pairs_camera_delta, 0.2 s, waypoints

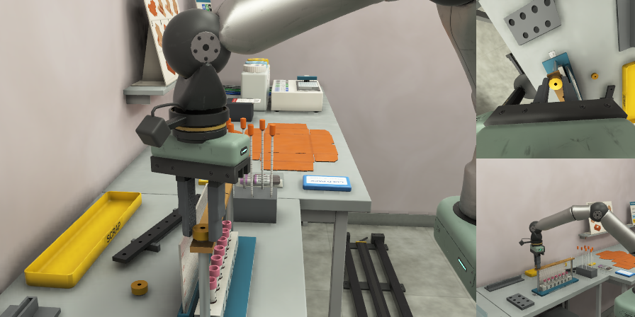R -45 86 611, 0 95 30, -92 -11 38, 26. Camera 442, 0 -95 -30

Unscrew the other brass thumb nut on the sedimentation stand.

position x=-1 y=+0 z=+1 rotation rx=+0.0 ry=-37.7 rz=-11.8 grip=-4
